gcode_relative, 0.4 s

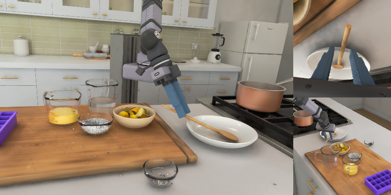R 418 -402 58, 54 -1 -84, 0 100 -1, 36. Camera 630 -1089 303, -44 85 -27, 88 48 6

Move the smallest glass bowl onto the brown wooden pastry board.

G91 G1 X-7.3 Y0.0 Z33.0 A0.0 B0.0 C0.0 S62.2
